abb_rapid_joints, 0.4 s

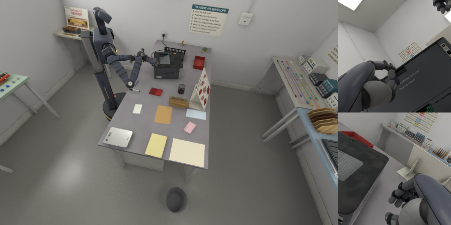R joints 26 38 -21 133 21 -92 56, 514 -206 254, 27 18 -95, 95 -23 22, 17, tips 15 31 124, 21 62 126, 4 63 125, -13 63 122, -28 65 109. L joints -18 11 -19 118 0 -6 4, 474 74 131, 76 -30 -57, -53 20 -82, 0, tips 33 -79 94, 28 -110 121, 6 -40 64, -10 -38 59, -22 -37 55. Torso joints 711. Base. Camera 211 -1585 1189, 22 58 -78, 96 -28 6
T_ROB_R: MoveAbsJ [26.2,37.5,-21.2,132.7,21.4,-92.3,55.6], vmax, fine, tool0;
T_ROB_R: g_MoveTo 16.5;
T_ROB_R: Set_thumb [14.6,31.0,124.3];
T_ROB_R: Set_index [20.9,62.3,125.6];
T_ROB_R: Set_middle [4.0,62.7,125.5];
T_ROB_R: Set_ring [-12.8,63.4,122.0];
T_ROB_R: Set_little [-27.9,65.3,109.4];
T_ROB_L: MoveAbsJ [-18.1,10.6,-18.5,118.2,0.3,-5.6,3.7], vmax, fine, tool0;
T_ROB_L: g_MoveTo 0.0;
T_ROB_L: Set_thumb [33.0,-78.7,93.9];
T_ROB_L: Set_index [28.4,-110.0,121.5];
T_ROB_L: Set_middle [5.5,-40.0,64.1];
T_ROB_L: Set_ring [-9.6,-37.8,58.7];
T_ROB_L: Set_little [-21.9,-37.5,54.7];
Set_torso [710.8];
Set_base [0.0,0.0,0.0];

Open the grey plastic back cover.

T_ROB_R: MoveAbsJ [26.2,37.5,-21.3,132.6,21.4,-92.2,55.6], vmax, fine, tool0;
T_ROB_R: g_MoveTo 16.9;
T_ROB_R: Set_thumb [14.6,30.6,124.7];
T_ROB_R: Set_index [20.9,62.3,125.5];
T_ROB_R: Set_ring [-12.8,62.8,122.0];
T_ROB_R: Set_little [-27.9,65.2,109.3];
T_ROB_L: MoveAbsJ [-9.8,9.5,-19.8,110.1,1.4,-6.6,4.4], vmax, fine, tool0;
T_ROB_L: Set_thumb [32.9,-78.5,93.8];
T_ROB_L: Set_index [28.3,-109.8,121.6];
T_ROB_L: Set_middle [5.5,-39.7,64.8];
T_ROB_L: Set_ring [-9.7,-37.4,58.9];
T_ROB_L: Set_little [-21.8,-37.5,54.6];
